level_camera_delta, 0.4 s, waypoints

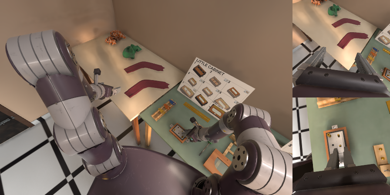R 258 819 310, -33 87 37, 74 0 67, 19. L -201 549 474, 17 66 73, 96 5 -27, 94. Base. Camera 860, 0 81 59, 100 0 0

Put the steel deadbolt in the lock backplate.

R500501500500500500515 L500500500500500500500 B500500500
